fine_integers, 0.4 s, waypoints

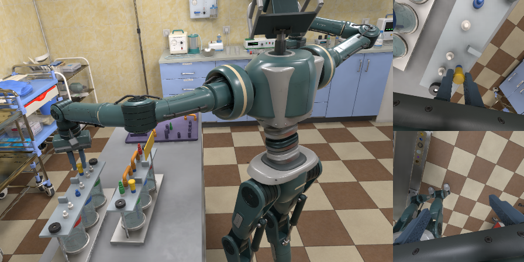R 279 -389 338, 0 0 -100, 0 -100 0, 110. L 279 679 186, 3 0 -100, 31 95 1, 20. Base. Camera -660 777 731, 75 -47 -46, -55 -83 -5
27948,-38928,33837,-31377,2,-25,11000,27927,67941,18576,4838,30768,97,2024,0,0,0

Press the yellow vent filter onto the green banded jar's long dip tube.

28087,-38596,33978,-31413,-1,0,11000,27959,67958,18077,4933,30921,-68,33,0,-1,-1
